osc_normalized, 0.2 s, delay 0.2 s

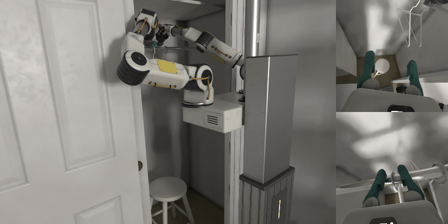R 737 -46 1479, 94 0 -34, 1 -100 1, 26. L 394 202 1437, 79 -38 -49, -37 -92 11, 72. Camera -565 750 1349, 81 -55 -23, -57 -82 -5

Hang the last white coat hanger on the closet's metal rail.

[-0.188, -0.004, 0.053, 0.005, 0.013, -0.012, -0.83, -0.005, 0.002, 0.001, 0.000, 0.000, 0.000, -1.00]
